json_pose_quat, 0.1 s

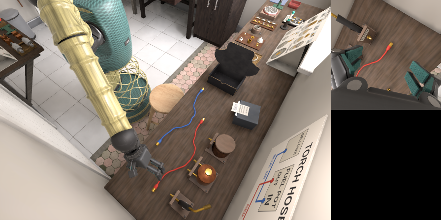R 675 -705 132, 36 -16 -92, -93 -7 -35, 112. Base. Camera 805 -814 889, -20 47 -86, 93 37 -2
{"arm": {"position": [0.675, -0.705, 0.132], "rotation": [0.068, -0.707, 0.679, -0.186], "gripper": 0.112}, "base": [0.000, 0.000, 0.000]}

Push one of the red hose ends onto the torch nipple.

{"arm": {"position": [0.674, -0.710, 0.129], "rotation": [0.083, -0.671, 0.718, -0.165]}}
